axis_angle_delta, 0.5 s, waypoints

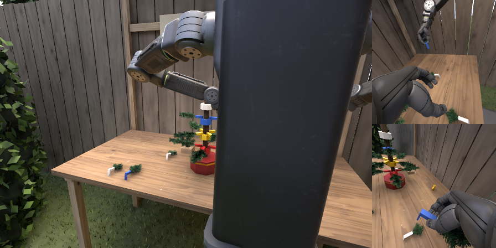R 484 -201 261, -32 31 -89, 80 59 -8, 7, tips 12 30 104, 19 50 105, 5 50 105, -9 36 47, -18 35 43. L 303 80 262, -34 -28 -90, -68 73 4, 45, tips 13 -10 104, 20 -68 105, 5 -68 105, -8 -34 56, -18 -33 50. Base. Camera -491 27 541, 90 33 -29, 34 -94 0

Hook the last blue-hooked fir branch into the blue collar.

right position: 0.0 0.0 0.0; gripper: 0.0; thumb: 0.1 1.3 -0.5; index: 0.0 -0.7 -0.2; middle: 0.0 -0.8 -0.4; ring: 0.0 -0.1 0.0; little: 0.0 0.0 0.0
left position: 0.0 0.0 0.0; gripper: 4.5; thumb: 0.0 0.1 0.0; index: 0.0 0.0 0.0; middle: 0.0 0.0 0.0; ring: 0.0 -0.1 0.0; little: 0.0 0.0 0.0
base: -1.8 4.0 -1.9
